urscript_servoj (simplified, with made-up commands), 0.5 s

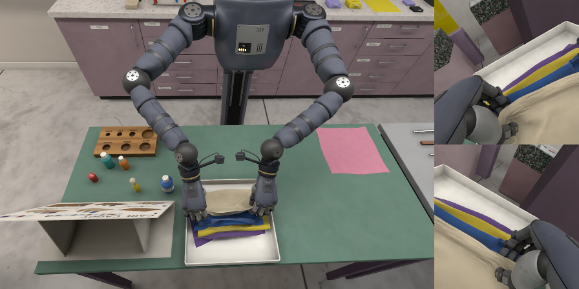R joints 70 40 -89 77 51 -40 57, 683 -203 41, 6 19 -98, 100 -1 6, 18, tips 15 31 124, 21 63 125, 4 64 126, -12 63 121, -28 66 109. L joints 78 10 -102 66 45 -47 82, 678 -35 43, 6 -19 -98, -100 1 -7, 14, tips 15 -32 124, 21 -61 125, 4 -61 126, -12 -61 121, -28 -62 109. Torso joints 742. Base. Camera 978 -198 826, -59 6 -80, 6 100 3
right: servoj([1.2292, 0.7060, -1.5487, 1.3480, 0.8936, -0.6949, 1.0021])
right: rq_move(208)
right: set_thumb([0.015, 0.031, 0.124])
right: set_index([0.021, 0.063, 0.125])
right: set_middle([0.004, 0.064, 0.126])
right: set_ring([-0.012, 0.063, 0.121])
right: set_little([-0.028, 0.066, 0.109])
left: servoj([1.3613, 0.1663, -1.7815, 1.1530, 0.7797, -0.8259, 1.4385])
left: rq_move(218)
left: set_thumb([0.015, -0.032, 0.124])
left: set_index([0.021, -0.061, 0.125])
left: set_middle([0.004, -0.061, 0.126])
left: set_ring([-0.012, -0.061, 0.121])
left: set_little([-0.028, -0.062, 0.109])
set_torso([0.742])
set_base([0.000, 0.000, 0.0000])

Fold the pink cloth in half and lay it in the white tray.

right: servoj([1.1739, 0.7314, -1.5044, 1.4032, 0.6565, -0.6413, 1.1483])
right: rq_move(165)
right: set_thumb([0.015, 0.022, 0.124])
right: set_index([0.021, 0.072, 0.125])
right: set_middle([0.004, 0.071, 0.125])
right: set_ring([-0.012, 0.072, 0.121])
right: set_little([-0.028, 0.074, 0.109])
left: servoj([1.3558, 0.1857, -1.8072, 1.2159, 0.5687, -0.8249, 1.5997])
left: rq_move(169)
left: set_thumb([0.015, -0.024, 0.124])
left: set_index([0.021, -0.070, 0.125])
left: set_middle([0.004, -0.070, 0.125])
left: set_ring([-0.012, -0.071, 0.122])
left: set_little([-0.028, -0.072, 0.109])
set_base([0.000, 0.000, 0.0001])
